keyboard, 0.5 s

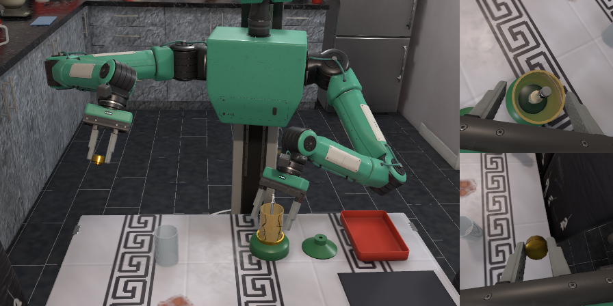R -304 543 1061, -16 79 -59, -97 -23 -5, 30. L 121 688 1024, -33 82 -48, -83 0 56, 84. Base. Camera 779, 1 44 90, 100 -2 0

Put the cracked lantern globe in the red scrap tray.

R> x30 L> a2 f6 s4 x30
